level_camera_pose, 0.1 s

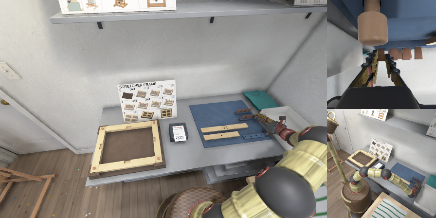R 716 758 593, -13 38 91, -99 -1 -14, 19. Base. Camera 1615, 0 75 66, 100 0 0
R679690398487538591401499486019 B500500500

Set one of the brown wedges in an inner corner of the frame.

R679682398487538591401499486000
